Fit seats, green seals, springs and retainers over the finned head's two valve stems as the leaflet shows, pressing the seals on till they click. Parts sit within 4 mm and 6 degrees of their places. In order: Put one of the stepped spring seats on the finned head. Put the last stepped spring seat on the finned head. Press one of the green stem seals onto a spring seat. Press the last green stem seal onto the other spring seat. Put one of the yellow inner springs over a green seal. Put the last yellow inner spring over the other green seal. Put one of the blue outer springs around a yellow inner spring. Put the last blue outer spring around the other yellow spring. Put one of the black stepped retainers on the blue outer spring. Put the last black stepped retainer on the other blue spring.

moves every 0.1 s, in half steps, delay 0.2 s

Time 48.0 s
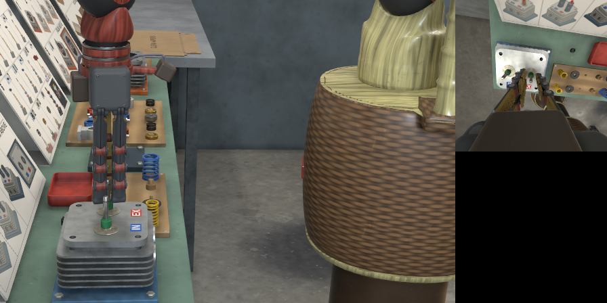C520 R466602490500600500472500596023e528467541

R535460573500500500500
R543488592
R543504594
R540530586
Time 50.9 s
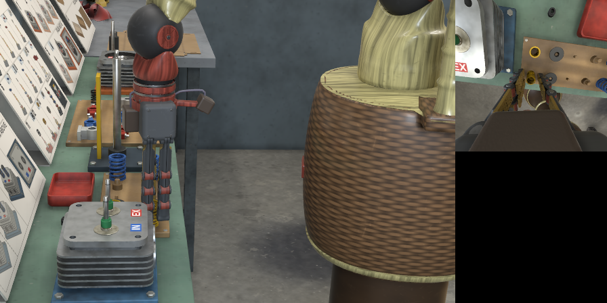C520 R479623519500600500472500596031e527467550

hold
hold
hold
hold
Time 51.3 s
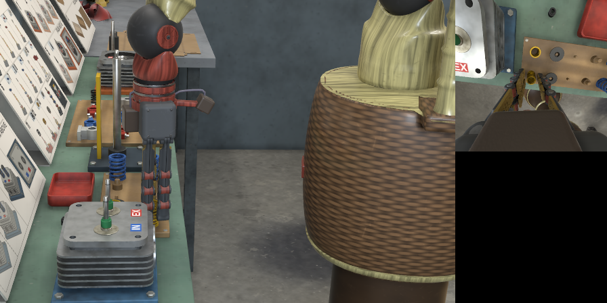C520 R479623519500600500472500596029e527467550

hold
hold
R502496502500500500496
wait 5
R502482502
R502464502
R502434500
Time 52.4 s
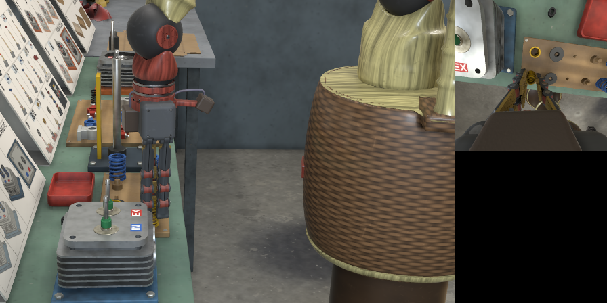C520 R479623519500600500472500596020e527467550

R502412500
R500394498
R499390494
R493394475
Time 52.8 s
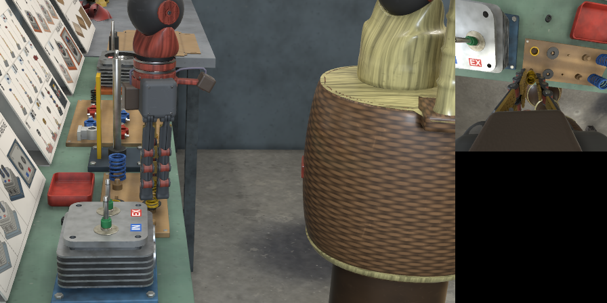C520 R479612519500600500472500596020e533460554

R488406452
R481432423
R477460405
R475482394
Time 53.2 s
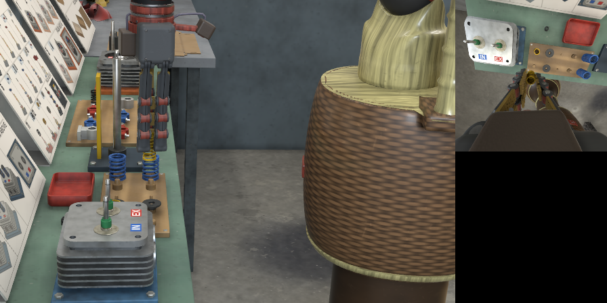C520 R477591514500600500472500596020e541451557

R475494392
R475498394
R478500403
R483506423
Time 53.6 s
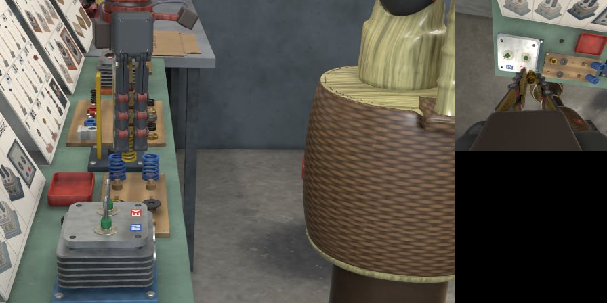C520 R472586493501600501472499596020e537456547

R488514448
R495514475
R499510494
R504504502498500502500
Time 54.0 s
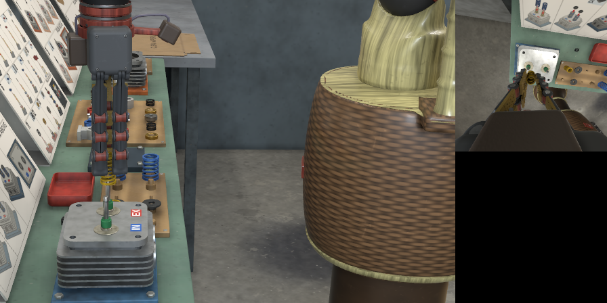C520 R468588476501600501472499596020e533464537

R503502504
hold
R502498500
R502498500
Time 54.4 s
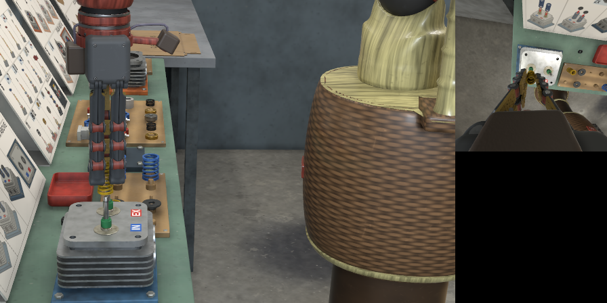C520 R467590475500600500472500596019e532465537

hold
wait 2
R504498502
R504504502
R502512502
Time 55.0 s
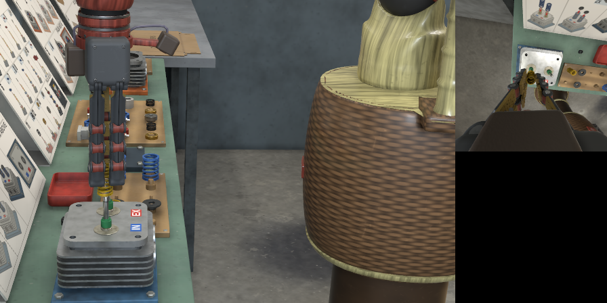C520 R467590475500600500472500596019e532466536

R502520502
R502524502
R504526502
R504522502
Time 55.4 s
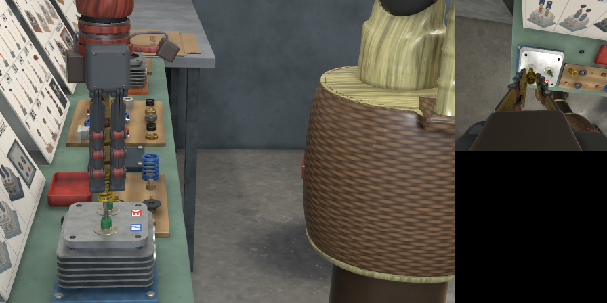C520 R467593475500600500472500596019e531467536

R502518502
R502512502
R502510502
R504506502
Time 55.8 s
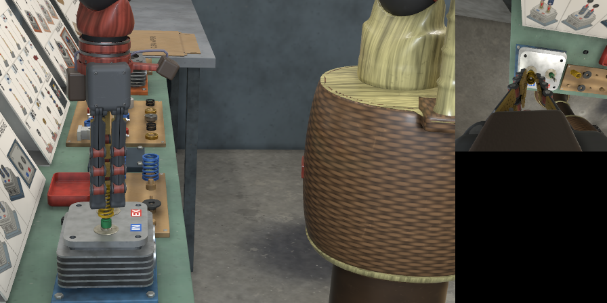C520 R467599475500600500472500596019e530470534

R504502502
hold
R502498502
hold
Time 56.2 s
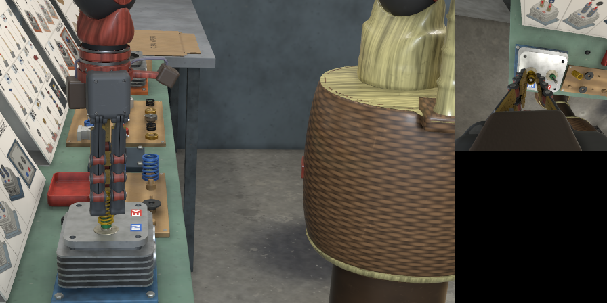C520 R467601475500600500472500596019e529470534

hold
R502500502
R504504502
R504508502
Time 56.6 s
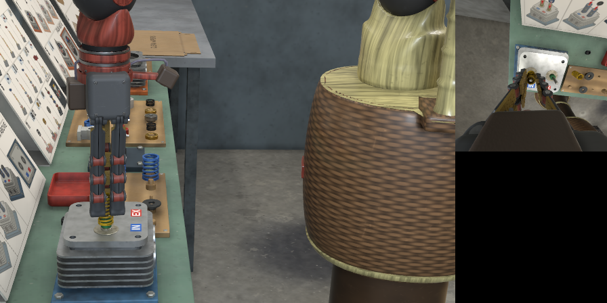C520 R467601475500600500472500596019e529471534

R502506500500500500511
R502502500
hold
hold
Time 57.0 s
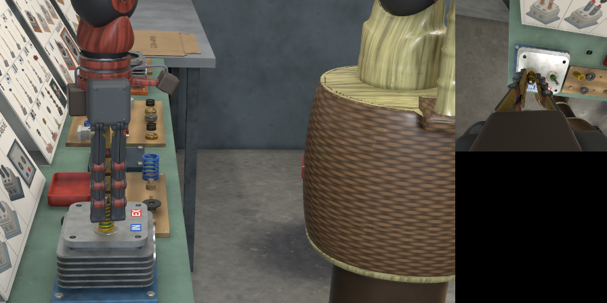C520 R467604475500600500472500596019e529472533

hold
R502496502
hold
hold
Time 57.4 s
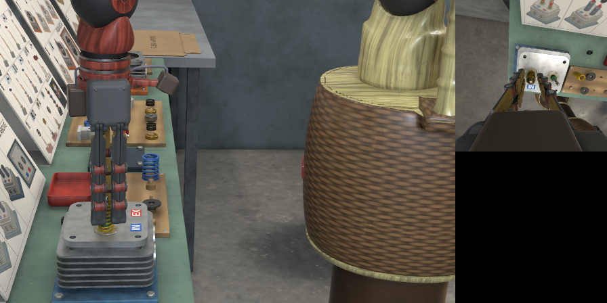C520 R467603475500600500472500596031e529472533

R502480502
R501462504
R501436510
R503426525
R497440554
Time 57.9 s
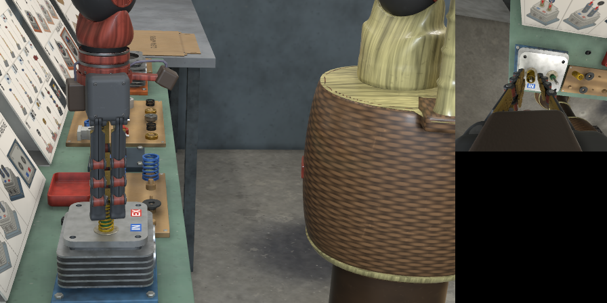C520 R467600475500600500472500596031e529470534

R493470586
R493492604
R491496606
R494502602
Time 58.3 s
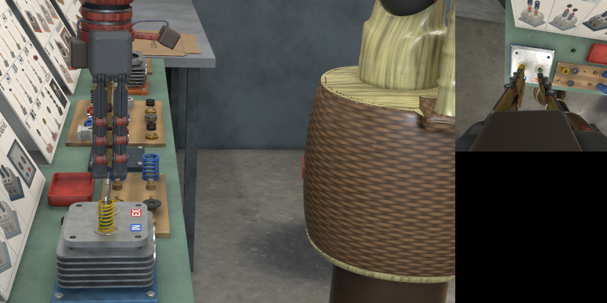C520 R467590485500600500472500596031e532462542

R494514598
R495532586
R495550572
R500570550
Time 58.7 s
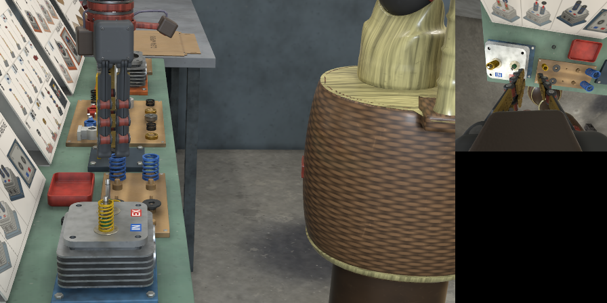C520 R465591506500600499472501596031e533457553

R500578530
R503570512
R501554504
R504530502
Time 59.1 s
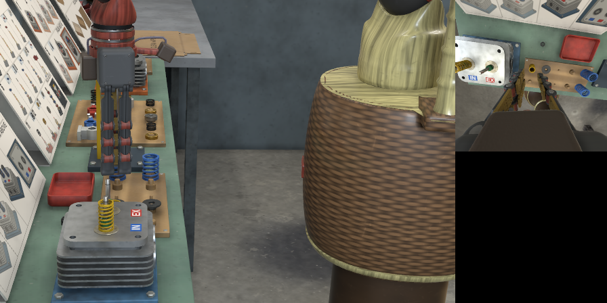C520 R464605517501600500472500596031e527462554

R504514502
R502500502
R502498502
hold
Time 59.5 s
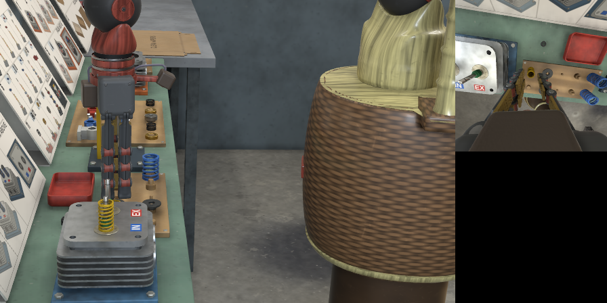C520 R464613517501600500472500596031e524466553

hold
R504510502
R504522502
R504532502
R502534500
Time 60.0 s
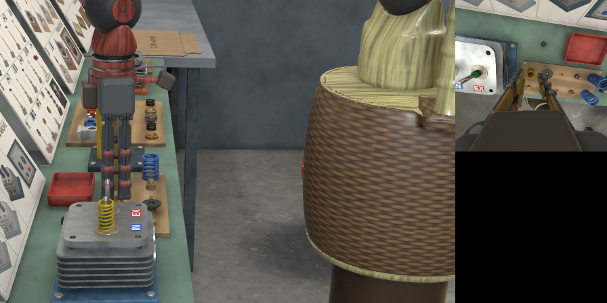C520 R464614517500600500472500596031e523467552

R504528502
R504518502
R502506502
hold
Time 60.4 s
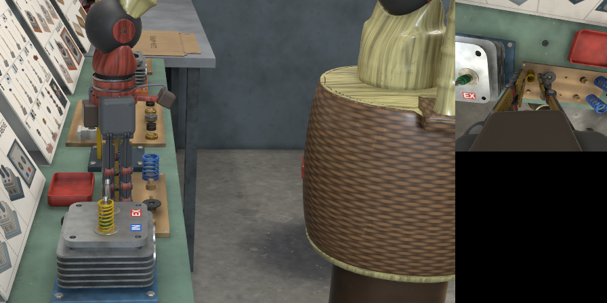C520 R464622517501600500472500596031e521471550

Re489498495
R502496502500500500486
hold
hold
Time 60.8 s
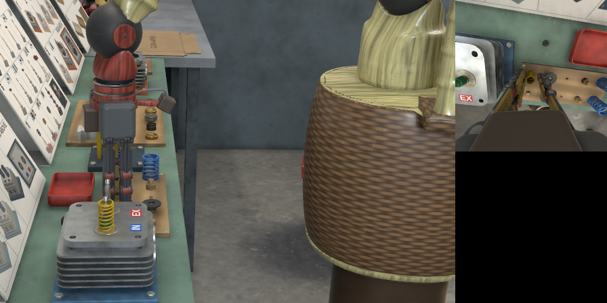C520 R464623517500600500472500596031e520472550

hold
hold
hold
hold
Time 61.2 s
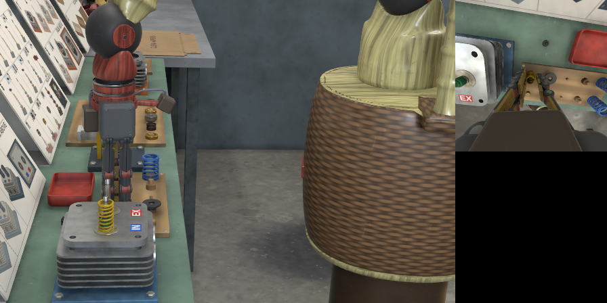C520 R464623517500600500472500596020e520472550

R502496500500500500496
hold
hold
hold
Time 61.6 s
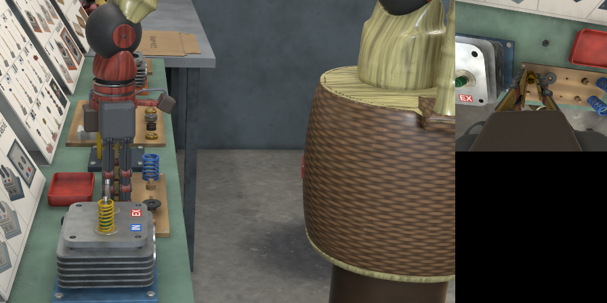C520 R464623517501600500472500596019e520472550

R504484502
R504466502
R502442502
R500422502
R500406500
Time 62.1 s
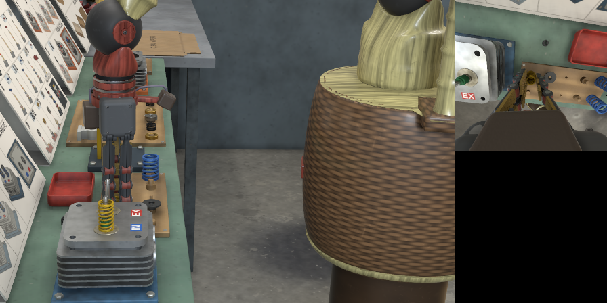C520 R464620517500600500472500596019e521470551

R500398498500500500500
R502398484
R504404468
R505422440
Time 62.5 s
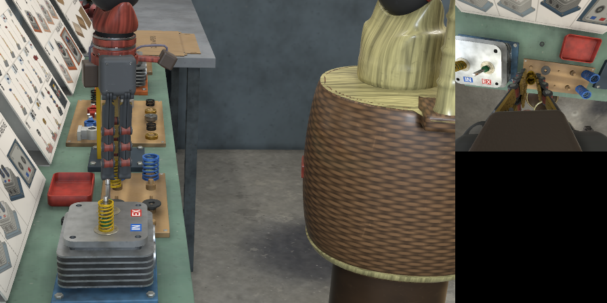C520 R464603517500600500472500596019e528460555

R506444418
R508472406
R507492408
R507506430
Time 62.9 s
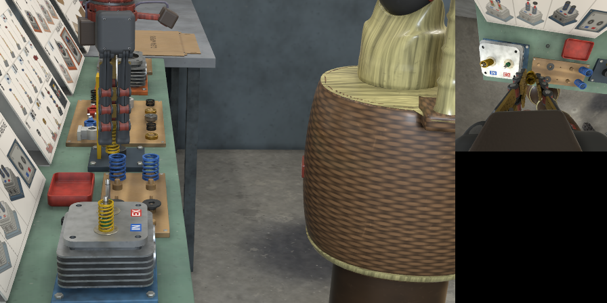C520 R465588509500600500472500596019e534456553

R506512454
R504512480
R505508495
R502504502
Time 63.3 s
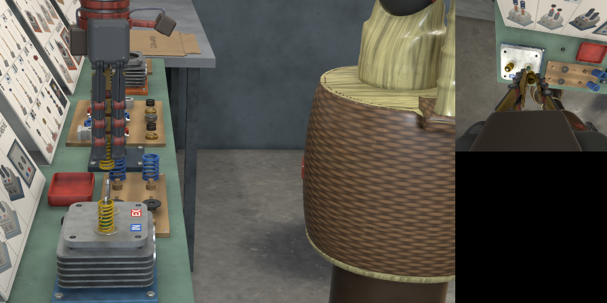C520 R465588491500600501472499596019e533460545

R502502502
R502502502
hold
hold
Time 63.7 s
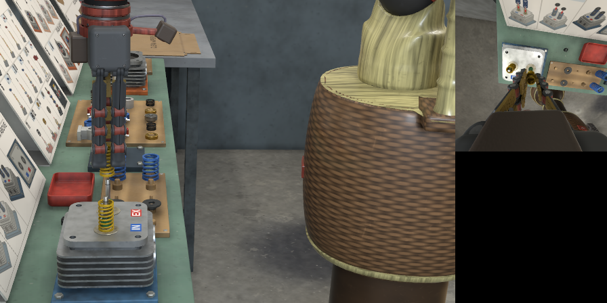C520 R465590490500600500472500596019e532461544

hold
hold
R504500502
R504504502
R504512502
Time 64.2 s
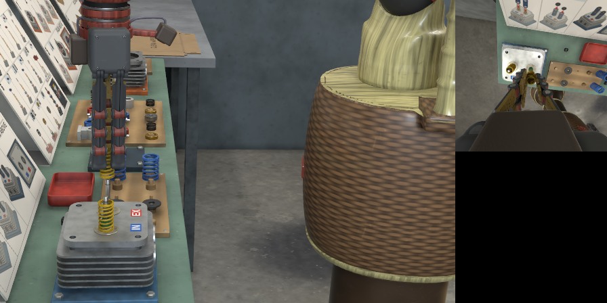C520 R465591490500600500472500596019e532461544

R502518502
R502524502
R502526500
R502524500
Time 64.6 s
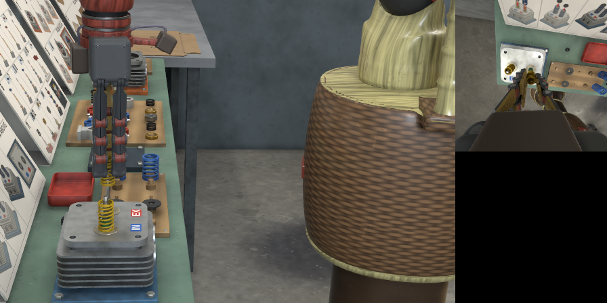C520 R466594490500600500472500596019e531462543

R502520502
R502512502
R504508502
R504504502
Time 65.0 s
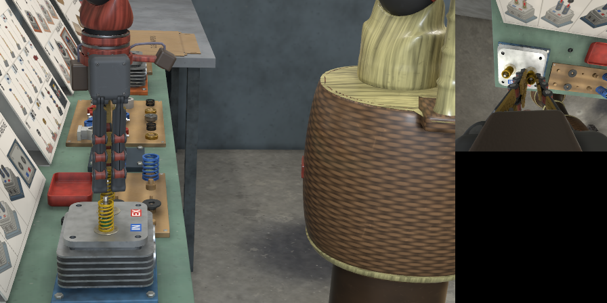C520 R465600490500600500472500596019e529465542

R504502502
hold
hold
R502496502
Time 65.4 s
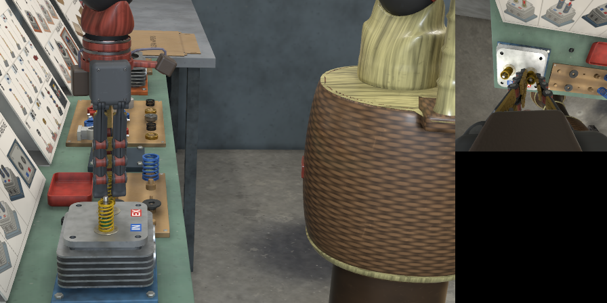C520 R466601490500600500472500596019e529466541

hold
R502498502
R502502502
R502506502
R502508502
R504508502500500500511
hold
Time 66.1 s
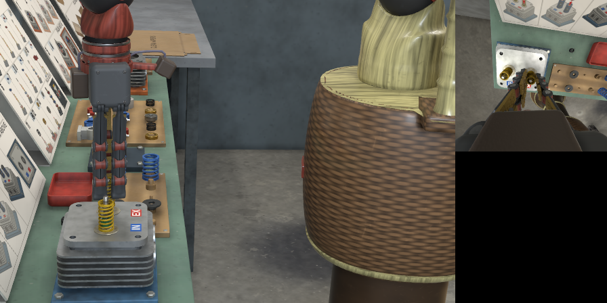C520 R465602490500600500472500596019e528467541

hold
hold
hold
hold
